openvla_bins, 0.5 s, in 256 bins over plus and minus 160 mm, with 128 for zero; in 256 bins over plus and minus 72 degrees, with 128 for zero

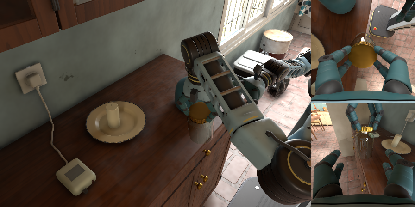R 246 1 801, -80 54 -28, -58 -56 59, 100, tips 18 -59 131, 19 58 131, -19 58 131, -19 -58 131. L 131 20 715, 15 64 75, 87 28 -41, 47, tips 19 30 130, 19 -33 131, -19 -34 131, -19 32 130. Camera 661, 1 -76 -65

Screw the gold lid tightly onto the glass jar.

128 128 128 128 128 128 229 128 128 128 128 128 128 128 128 128 128 128 128 40 162 99 118 109 119 74 128 128 128 128 128 128 128 128 128 128 128 128
